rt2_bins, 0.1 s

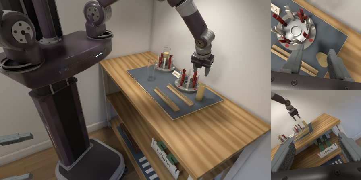R 259 -346 1019, 61 79 -7, 72 -58 -38, 94. L 534 441 1000, 6 44 -90, 99 -17 -1, 52. Base. Camera 625 -408 1408, -42 70 -57, 85 52 2

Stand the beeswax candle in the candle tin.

0 128 128 128 128 128 128 0 134 124 122 127 128 123 113 128 128 128
